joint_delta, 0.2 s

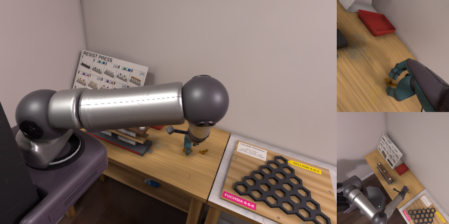R joints 71 76 43 94 -31 9 -51, 508 -228 19, 0 0 -100, 94 34 0, 27, tips 15 26 124, 24 68 126, 6 68 125, -10 40 66, -22 39 59. Torso joints 800. Base. Camera -204 -398 700, 77 30 -56, 41 -91 8

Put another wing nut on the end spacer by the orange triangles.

R500508499495497500496499t500500500i501500500m500500500r500500499l500500500 B500500500
